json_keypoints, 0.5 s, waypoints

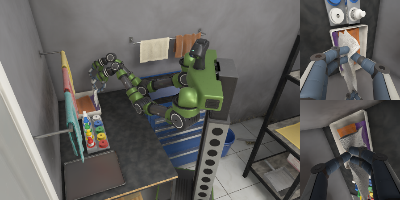R 830 -309 225, 41 14 -90, -85 -28 -44, 0, tips 0 -7 141, 12 6 143, -12 6 144. L 736 -152 223, 41 15 -90, 85 30 43, 1, tips 0 9 143, 12 -9 144, -12 -8 144. Base. Camera 104 1129 1104, 15 -80 -58, -98 -18 0
{"right": {"points": [780.2, -325.8, 332.5, 838.5, -306.5, 228.9, 821.4, -312.2, 220.2], "thumb": [0.0, -6.8, 141.4], "index": [11.5, 6.0, 143.4], "middle": [-11.5, 6.4, 143.8]}, "left": {"points": [686.7, -170.0, 331.3, 744.6, -149.3, 227.7, 726.9, -155.5, 218.7], "thumb": [0.0, 9.1, 142.7], "index": [11.5, -9.4, 144.0], "middle": [-11.5, -8.4, 143.8]}, "base": [0.0, 0.0, 0.000]}

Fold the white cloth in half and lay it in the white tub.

{"right": {"points": [817.7, -322.8, 312.4, 896.2, -299.4, 224.2, 881.1, -304.0, 211.8], "thumb": [0.0, 15.1, 127.4], "index": [11.5, -11.5, 134.2], "middle": [-11.5, -12.2, 134.2]}, "left": {"points": [725.3, -169.3, 311.3, 802.0, -140.9, 222.8, 787.2, -146.5, 210.5], "thumb": [0.0, -16.1, 127.5], "index": [11.5, 9.2, 135.1], "middle": [-11.5, 9.2, 134.8]}}
